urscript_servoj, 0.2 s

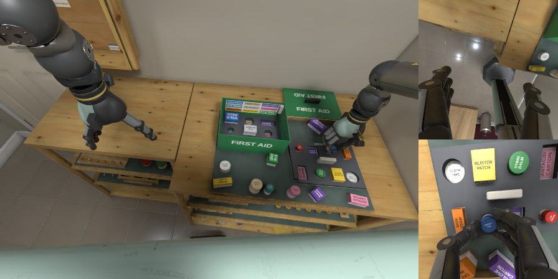R joints 96 60 -124 76 -70 13 24, 483 -514 914, -14 1 -99, 14 99 -1, 25, tips 0 -21 145, 23 14 146, 0 22 147, -23 13 146. L joints 133 45 -120 131 -72 23 -98, 409 209 1142, 0 0 -100, 0 -100 0, 126, tips 0 76 145, 23 -74 147, 0 -74 147, -23 -74 147. Torso joints 829. Base. Camera 126 -4 1543, 55 -2 -83, -5 -100 0
servoj([1.6718, 1.0484, -2.1694, 1.3236, -1.2191, 0.2205, 0.4186]) # right
rq_move(204) # right
set_thumb([0.000, -0.021, 0.145]) # right
set_index([0.023, 0.014, 0.146]) # right
set_middle([0.000, 0.022, 0.147]) # right
set_ring([-0.023, 0.013, 0.146]) # right
servoj([2.3177, 0.7857, -2.0907, 2.2899, -1.2630, 0.4063, -1.7093]) # left
rq_move(0) # left
set_thumb([0.000, 0.076, 0.145]) # left
set_index([0.023, -0.074, 0.147]) # left
set_middle([0.000, -0.074, 0.147]) # left
set_ring([-0.023, -0.074, 0.147]) # left
set_torso([0.829])
set_base([0.000, 0.000, 0.0000])

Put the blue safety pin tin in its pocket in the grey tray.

servoj([1.6605, 1.0540, -2.1670, 1.3245, -1.2044, 0.2143, 0.4243]) # right
rq_move(234) # right
set_thumb([0.000, -0.014, 0.143]) # right
set_middle([0.000, 0.013, 0.144]) # right
set_base([0.000, 0.000, 0.0001])
